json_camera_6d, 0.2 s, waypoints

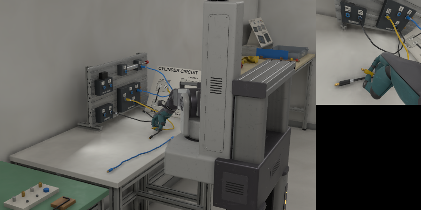R -11 139 2448, -22 98 0, -48 -11 87, 0, tips 17 39 103, 19 58 103, 7 32 77, -9 29 70, -16 30 60. Base. Camera 809, 0 -96 -27
{"arm": {"position": [-0.011, 0.139, 2.448], "rotation": [-0.847, -0.191, -0.495, -0.484, -0.108, 0.869], "gripper": 0.000, "thumb": [0.017, 0.039, 0.103], "index": [0.019, 0.058, 0.103], "middle": [0.007, 0.032, 0.077], "ring": [-0.009, 0.029, 0.070], "little": [-0.016, 0.030, 0.060]}, "base": [0.000, 0.000, 0.000]}

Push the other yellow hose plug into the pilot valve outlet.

{"arm": {"position": [-0.025, 0.117, 2.449], "rotation": [-0.861, -0.294, -0.415, -0.400, -0.111, 0.910], "gripper": 0.000, "thumb": [0.020, 0.054, 0.094], "index": [0.022, 0.043, 0.093], "middle": [0.007, 0.031, 0.073], "ring": [-0.009, 0.028, 0.066], "little": [-0.015, 0.030, 0.059]}, "base": [0.000, 0.000, 0.000]}
